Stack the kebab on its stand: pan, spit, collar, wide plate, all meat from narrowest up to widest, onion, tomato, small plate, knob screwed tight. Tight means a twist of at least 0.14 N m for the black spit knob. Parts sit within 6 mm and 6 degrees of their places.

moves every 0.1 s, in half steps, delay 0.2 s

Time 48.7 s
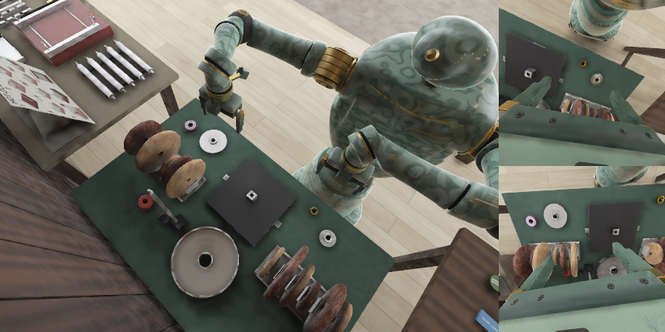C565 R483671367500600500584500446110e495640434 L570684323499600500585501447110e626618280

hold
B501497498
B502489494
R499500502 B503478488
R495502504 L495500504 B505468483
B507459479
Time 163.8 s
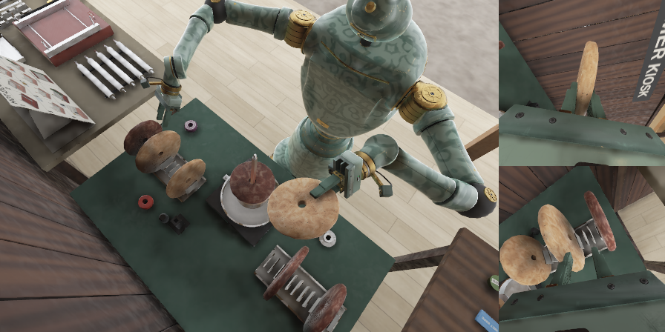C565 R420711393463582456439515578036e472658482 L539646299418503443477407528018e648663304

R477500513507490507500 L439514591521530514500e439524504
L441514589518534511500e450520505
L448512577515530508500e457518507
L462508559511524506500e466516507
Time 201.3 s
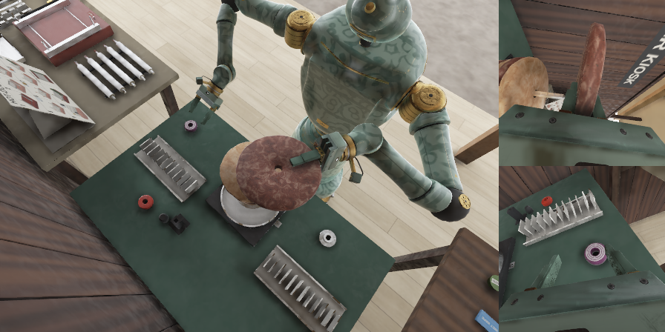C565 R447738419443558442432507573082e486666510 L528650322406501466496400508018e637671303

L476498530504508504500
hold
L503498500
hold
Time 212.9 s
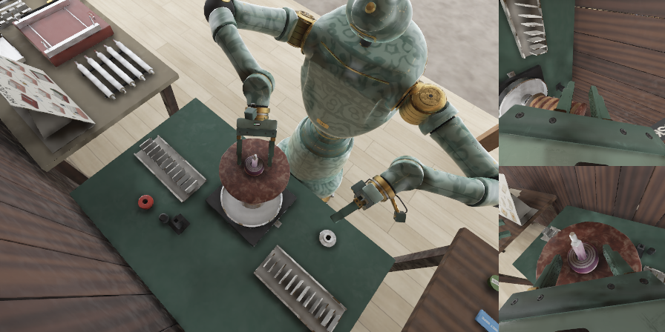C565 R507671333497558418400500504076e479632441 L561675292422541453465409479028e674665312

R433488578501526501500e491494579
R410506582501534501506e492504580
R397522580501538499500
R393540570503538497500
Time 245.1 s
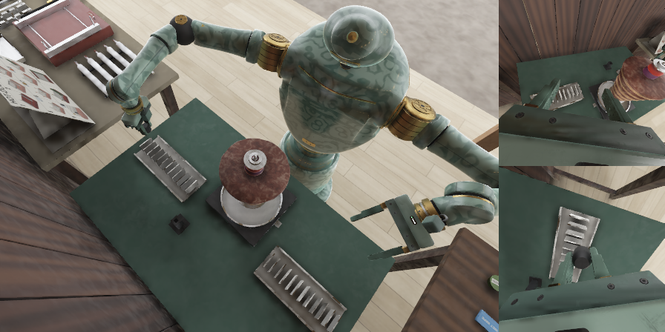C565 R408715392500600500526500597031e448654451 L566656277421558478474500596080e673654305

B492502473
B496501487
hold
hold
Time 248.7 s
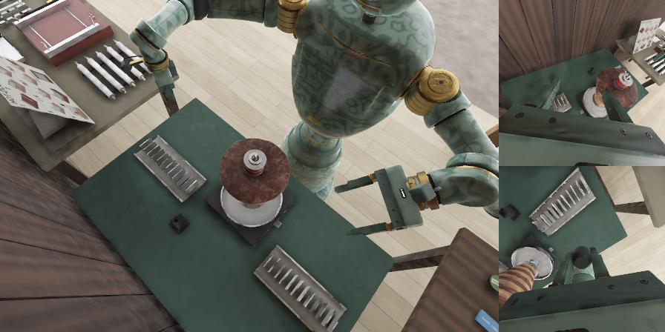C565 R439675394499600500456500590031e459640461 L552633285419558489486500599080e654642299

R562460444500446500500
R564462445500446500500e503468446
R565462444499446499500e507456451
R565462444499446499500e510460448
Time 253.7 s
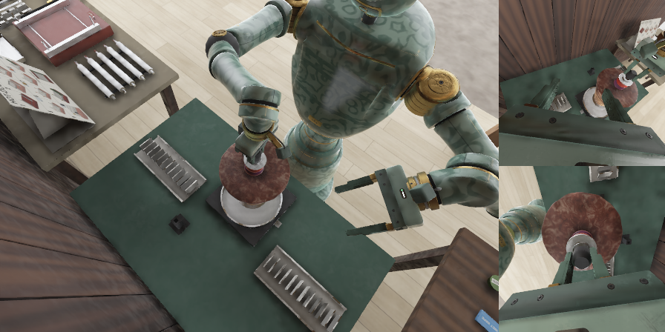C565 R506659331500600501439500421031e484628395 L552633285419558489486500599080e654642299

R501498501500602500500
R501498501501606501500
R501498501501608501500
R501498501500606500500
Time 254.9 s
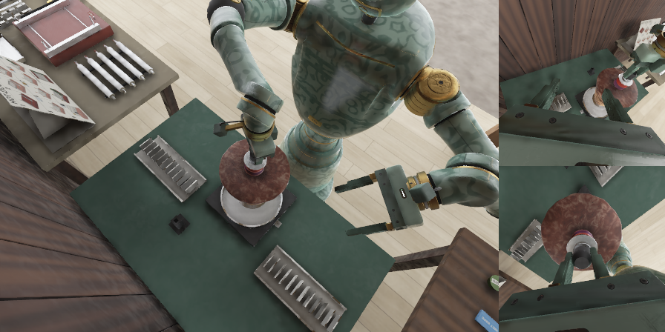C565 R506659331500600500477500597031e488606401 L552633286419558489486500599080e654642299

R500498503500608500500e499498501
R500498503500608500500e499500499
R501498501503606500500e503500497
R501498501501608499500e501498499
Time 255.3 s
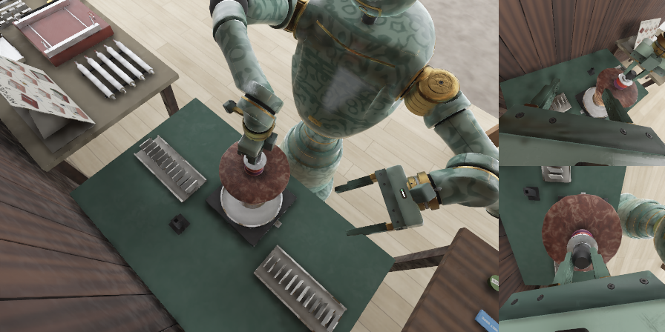C565 R506659332500600500554500584031e489603401 L551633285419558489486500599080e654642299

R501498501500606500500e499502499
R501498501501606499500e499502501
R501498501501608499500e500500500
R501498501501608499500e501498499
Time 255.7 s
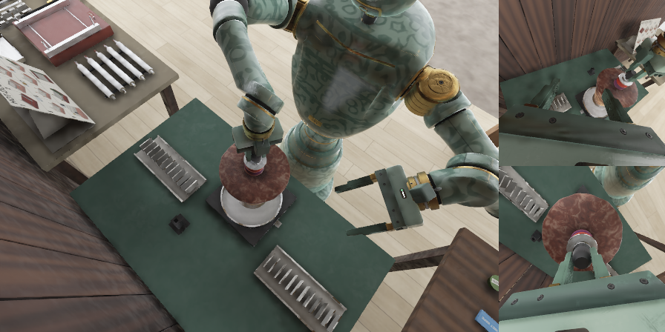C565 R506660331500600500598500519031e489603401 L552633285419558489486500599080e654642299

R501498501500608500500e499502499
R501498501500608500500e500500500
R501498501501608499500e500500500
R501498501501606499500e500500500
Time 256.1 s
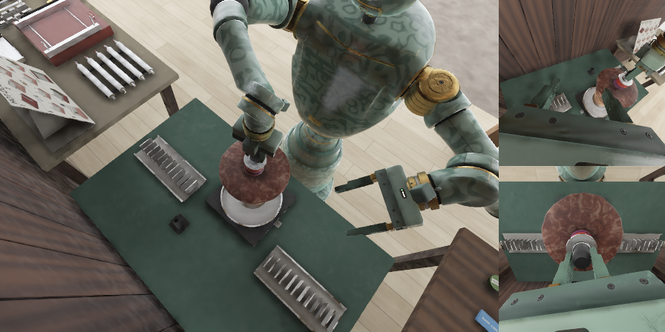C565 R506660331500600500581500442031e490602401 L552633285419558489486500599080e654642299

R501498501500608500500e499500501
R501498501500608500500
R500498500500606500500
R501498501500598500500
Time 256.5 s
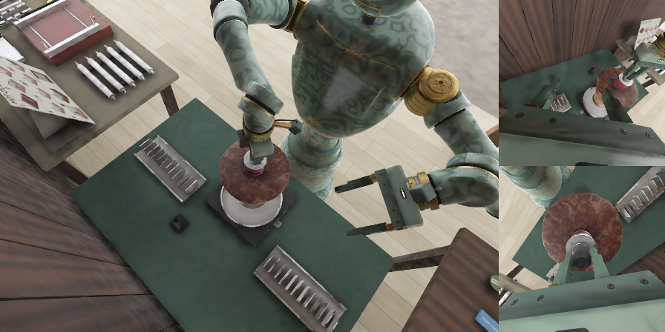C565 R506660332500600500514500401031e490602401 L552633285419558489486500599080e654642299

R501498501500564500500
hold
R500498500
R500498500500500500500
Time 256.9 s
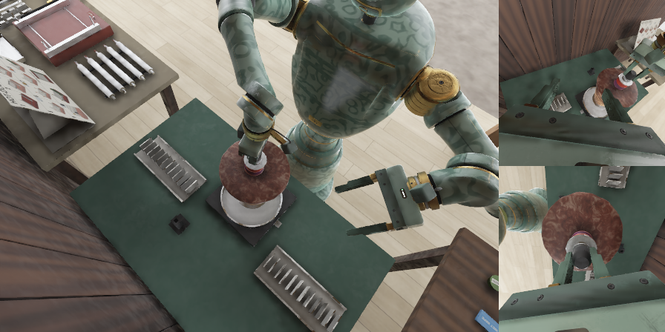C565 R506660332500600500457500410031e493597402 L552633285419558489486500599080e654642299

hold
R501498501499492501511
R501498501499456501500
R501498501500416500500
R500498500499396499500
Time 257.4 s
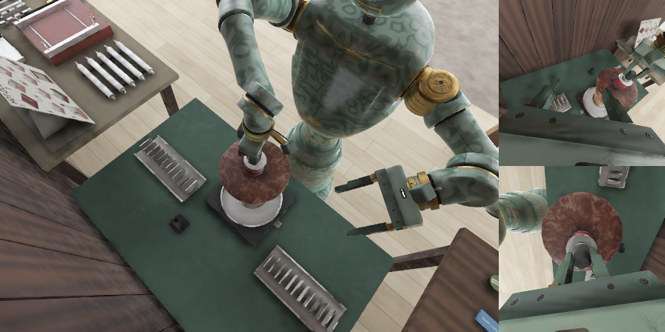C565 R506660332500600500459500409031e493597402 L552633285419558489486500599080e654642299

R500498500499392499500
R501498501499392499500
R500502503500392500500
R499502501500394500500
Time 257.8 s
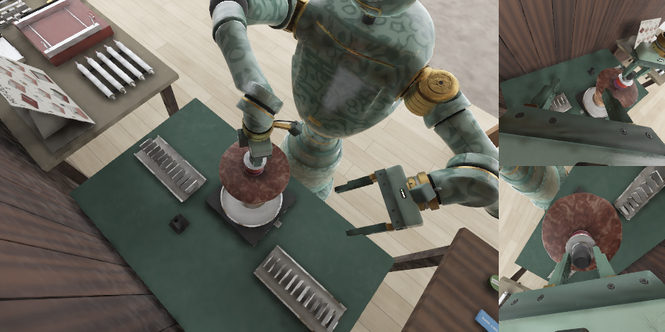C565 R506659331500600500529500404042e489604401 L552633285419558489486500599080e654642299

R501500501499392499500
R501500501499392499500
R501500501499394501500
R501500501499392501500
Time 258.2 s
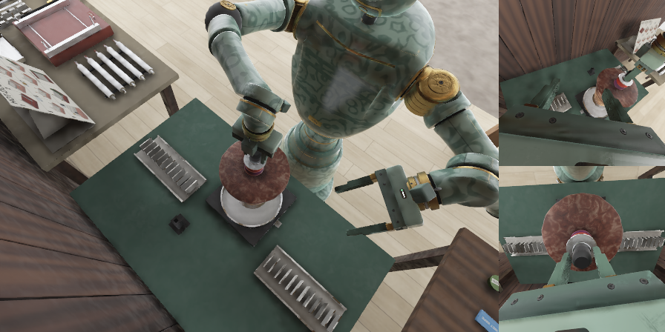C565 R506659331501600500589500455042e485612400 L552633285419558489486500599080e654642299

R501500501500392500500
R500500500500392500500e501540486
R501500501499392499500
R501500501499394499500
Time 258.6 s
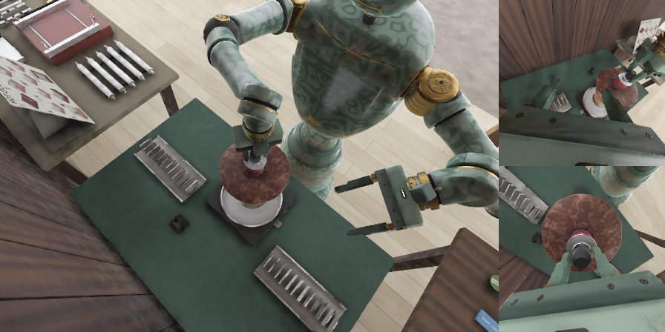C565 R506659332500600500594500534042e484620398 L552633285419558489486500599080e654642299

R499500501499394501500
R500500500499392501500e503512495
R501500501499392499500e500498500
R501498501499394499500e500496500
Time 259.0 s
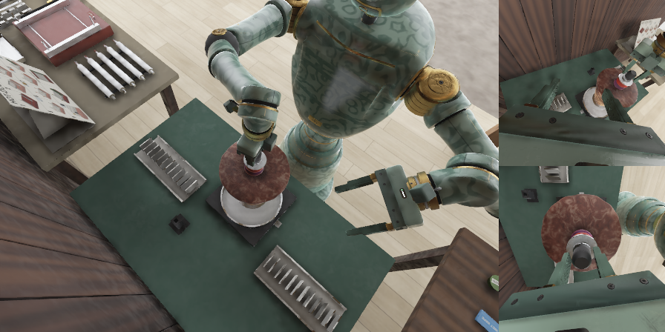C565 R506659331500600500540500592042e484628396 L552633285419558489486500599080e654642299

R501498501497394500500e499500501
R501498501497394500500e499500501
R501498501499392501500e501498499
R501500501500392500500e500498503
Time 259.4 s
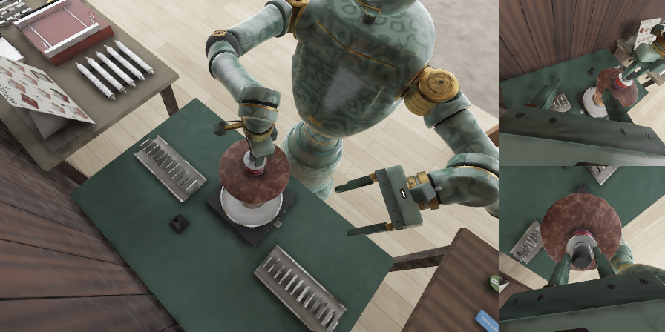C565 R506660331501600500462500592042e484628396 L552633285419558489486500599080e654642299

R501500501499392499500e499500501
R499500501499392499500e499500501
R499498501497392500500e499500501
R501498501497394500500e499500501
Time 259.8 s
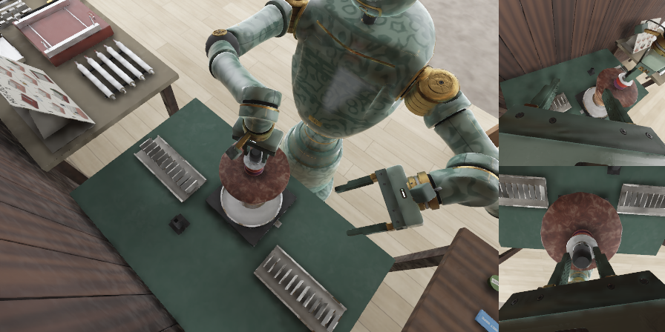C565 R507660332500600500406500535042e484628396 L552633285419558489486500599080e654642299

R501500501499394499500e502500496
R500500500500394500500
R500500500500392500500
R501498501499392499500
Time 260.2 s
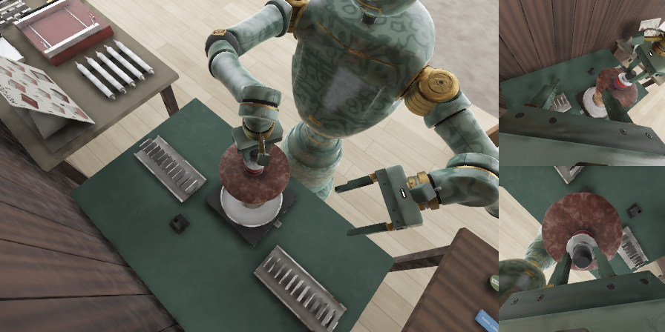C565 R506660332500600500410500457042e484628396 L552633285419558489486500599080e654642299

R500498500497400500500
R500500500497438500500
R501500501500486500483
R501500501501542501500
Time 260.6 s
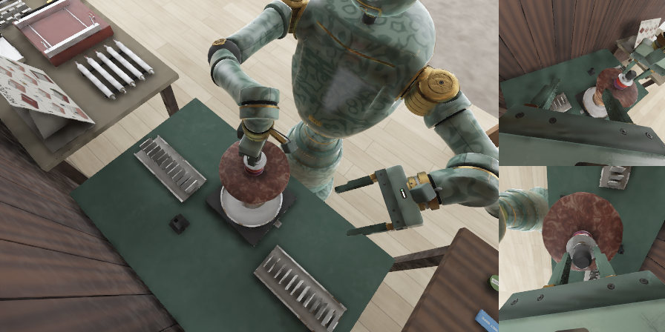C565 R506659331500600500468500405042e486634394 L552633285419558489486500599080e654642299

R500498503501588501500
R500498503500606500500
R500498500500606500500
R500498500501608499500
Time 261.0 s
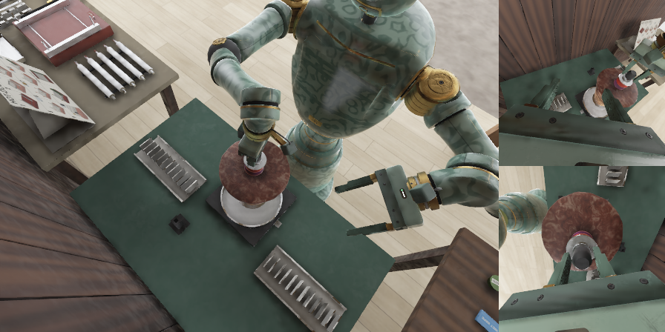C565 R507660331500600500446500416041e485631394 L552633285419558489486500599080e654642299

R501498501500608500500
R501498501501608501492
R501498501501606501500
R501498501500608500500
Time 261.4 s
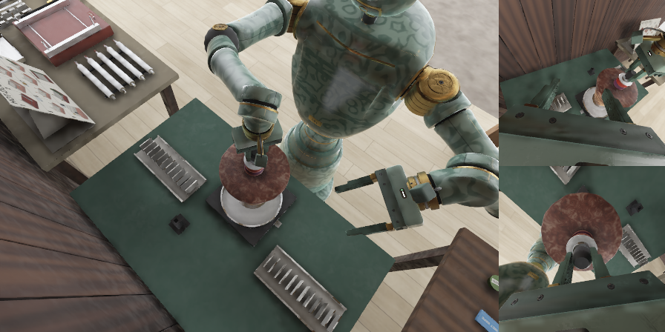C565 R506660331500600500402500481032e484623397 L552633285419558489486500599080e654642299

R501498501500608500500
R500498500503606500500
R500498500503606500500
R501498501501608501500
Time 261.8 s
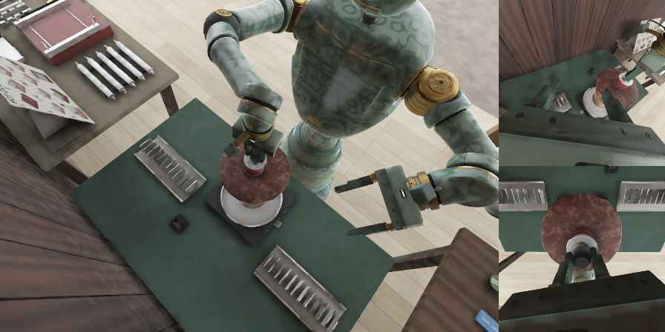C565 R506660332500600500419500558031e484615399 L552633285419558489486500599080e654642299

R501498501501608501500
R501498501501606501500
R501498501500606500500
R501498501500608500500
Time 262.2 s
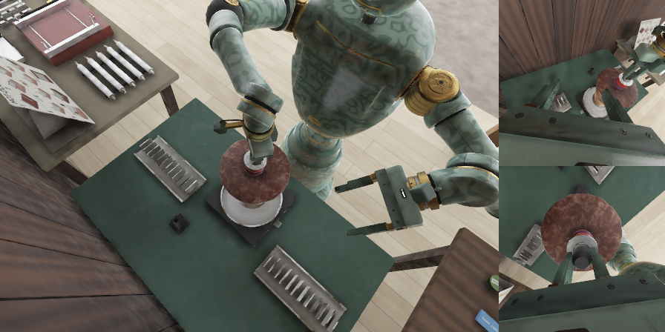C565 R506660331500600500486500599031e487608400 L552633285419558489486500599080e654642299

R501498501503606500500e507492499
R500498500503608500500e501502499
R500498500500606500500e497504500
R501498501500608500500e501498499
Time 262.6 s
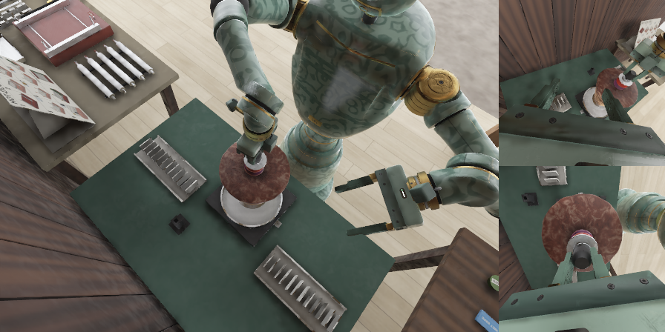C565 R507660331500600500562500578031e490603401 L552633285419558489486500599080e654642299

R501498501500608500500e501496501
R501498501500608500500e500498500
R501498501501608499500e500500500
R501498501501606499500e499504499
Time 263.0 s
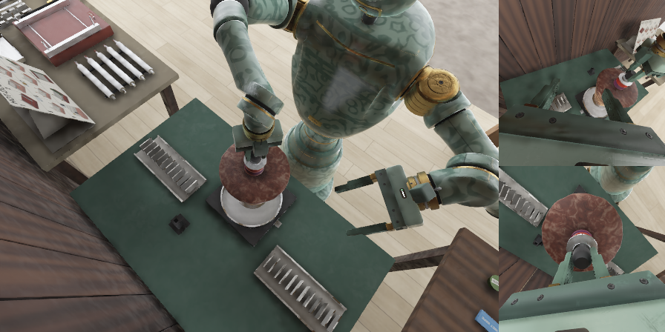C565 R506660331500600500600500509031e490602401 L552633285419558489486500599080e654642299

R501498501500606500500e497502503
R501498501500608500500e499500501
R501498501500608500500e501498499
R501498501500608500500e504492502
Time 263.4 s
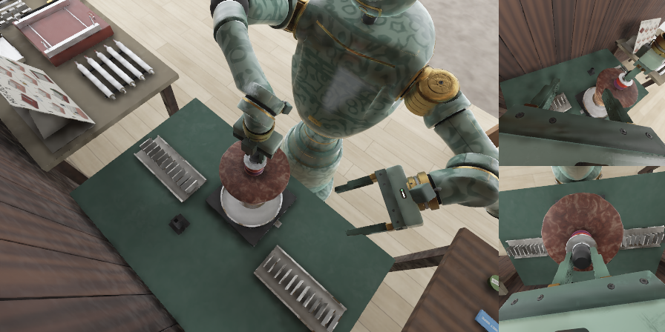C565 R506660331500600500575500434031e490602401 L552633285419558489486500599080e654642299

R501498501500606500500
R501498501500606500500
R500498500500600500500
R500498500500564500500
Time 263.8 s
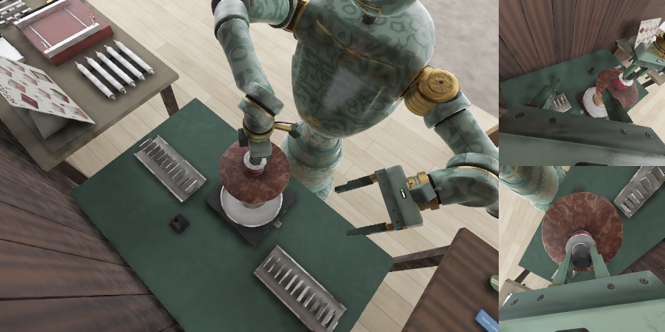C565 R506660332500600501504501400031e491600401 L551633285419558489486500599080e654642299

hold
hold
hold
R501498501499456499511
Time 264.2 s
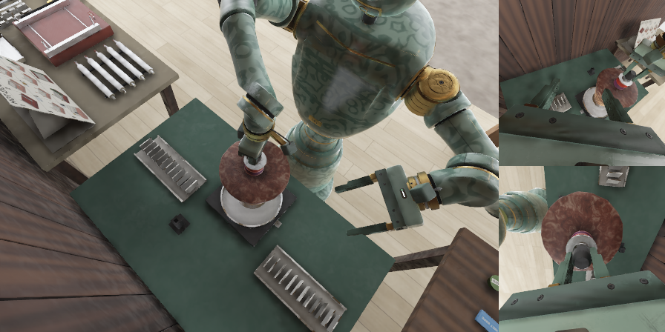C565 R506660332500600501457501410031e495596402 L552633285419558489486500599080e654642299

R501498501499410499500
R500498500499392499500
R500500500497392500500
R501500501499394501500
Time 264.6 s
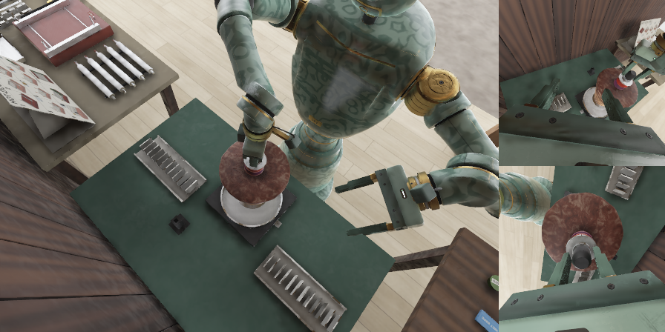C565 R507660332500600500488501401042e492599402 L552633285419558489486500599080e654642299

R500500503500392500500
R500500503500392500500
R501500501499392499500
R501500501499394499500
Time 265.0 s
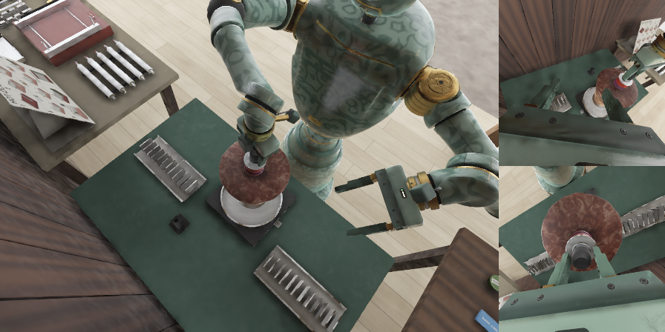C565 R506660331500600500564500424042e487607401 L552633285419558489486500599080e654642299

R500500500500394500500
R501500501500392500500
R501500501499392501500
R501500501497392500500
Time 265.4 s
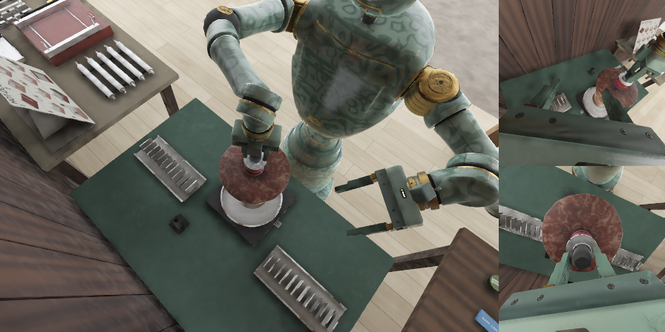C565 R506660331501600500600499494042e484615399 L552633285419558489486500599080e654642299

R501500501500394500500
R500500500500392500500
R500500500500392500500
R501500501497392500500e500524494
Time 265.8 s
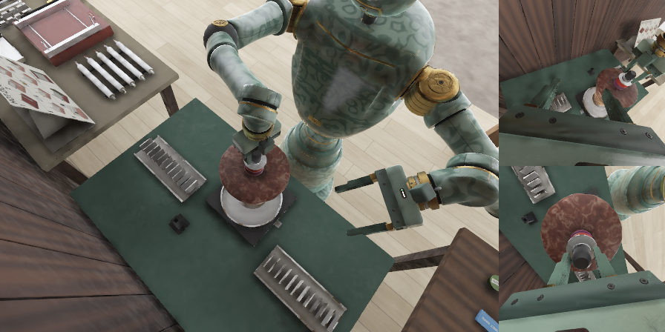C565 R506660332500600500573500568042e484623397 L552633285419558489486500599080e654642299

R501500501497394500500e500510497
R500498503499394501500e500500500
R500498500500394500500e501498501
R500500500499394499500e500498500
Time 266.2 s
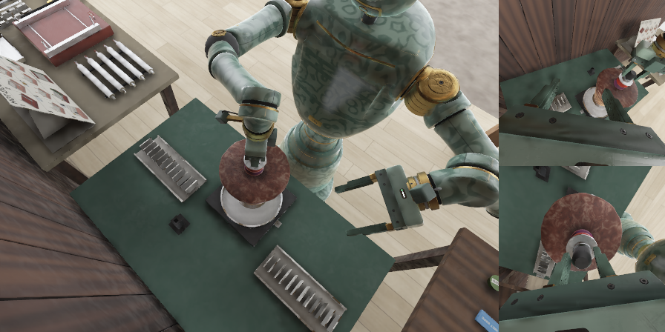C565 R506660331500600500501500600042e484628396 L552633285419558489486500599080e654642299

R501500501499394499500e499502501
R500498503497392500500e499504499
R501498501497392500500e500504497
R501498501499392499500e500500500
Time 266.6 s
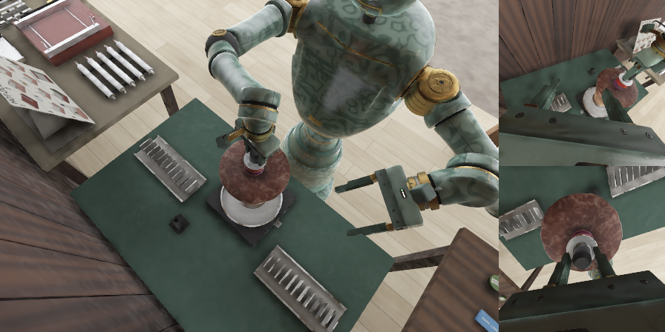C565 R506660331500600500429500570042e484628396 L552633285419558489486500599080e654642299

R501500501500392500500e500498503
R500500500497394500500e500498500
R500498500497392500500e500500500
R501498501499392499500
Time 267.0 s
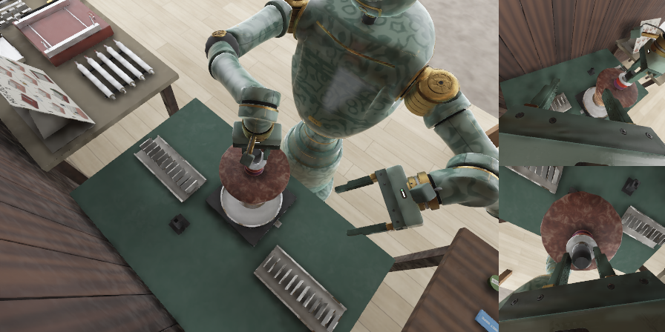C565 R506660332500600501400500496042e484628396 L552633285419558489486500599080e654642299

R501500501500392500500
R500500500500394500500
R500500500499400499500
R501500501499438499500
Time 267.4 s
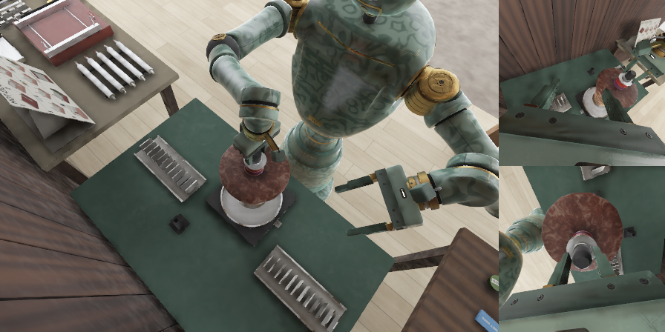C565 R507660332500600500434500425042e485631395 L552633285419558489486500599080e655642299

R501500501499486501483
R500498503501542501500
R499498501501586501500
R500498500501606501500
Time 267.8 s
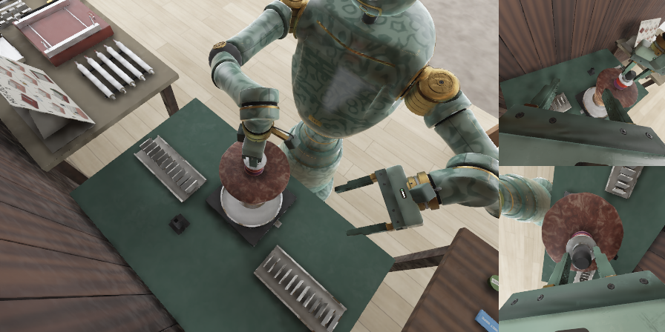C565 R507660331500600500475500403035e486635393 L552633285419558489486500599080e655642299

R500498503501608501500
R500498503500608500492
R501498501500608500500
R500498500503606500500
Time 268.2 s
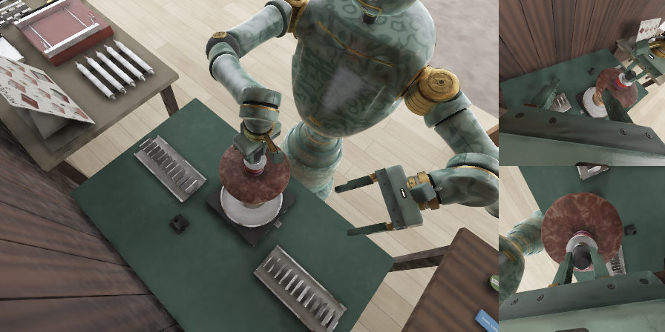C565 R507660331500600500418500443031e484628396 L552633285419558489486500599080e655642299

R500498500503608500500
R501498501500608500500
R500498503500608500500
R501498501501606501500
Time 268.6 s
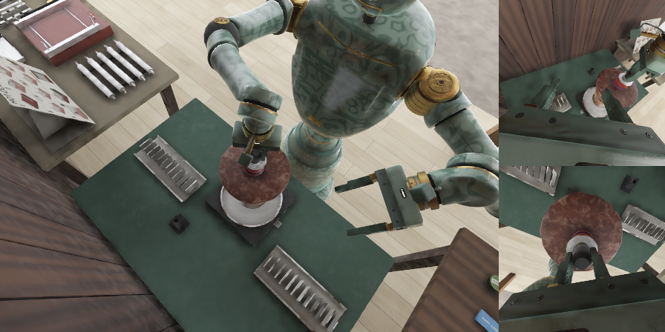C565 R506660331500600500402500521031e484619398 L552633285419558489486500599080e655642299

R501498501501606501500
R501498501500606500500
R501498501500608500500
R500498500503608500500
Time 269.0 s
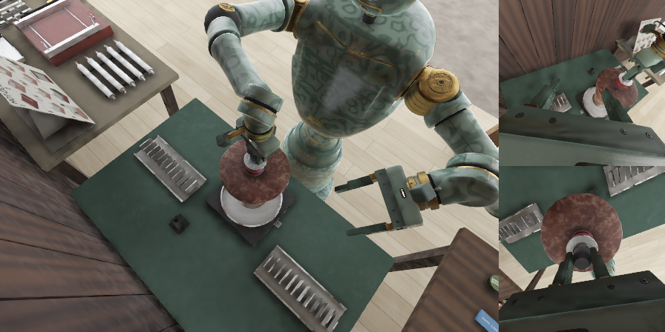C565 R506660331500600500448500585031e485612400 L552633285419558489486500599080e655642299

R500498500501606499500
R501498501500608500500
R501498501501608501500e508488500
R501498501501608501500e503498500
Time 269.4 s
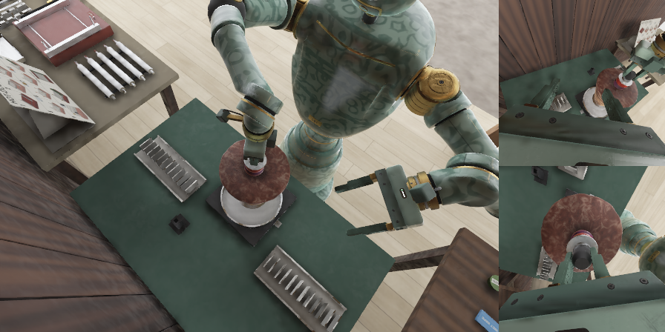C565 R506660331500600500525500597031e488605401 L552633285419558489486500599080e654642299

R500498500501606499500e500500500
R500498500501608499500e499502501
R501498501500608500500e499502499
R501498501500608500500e499500501
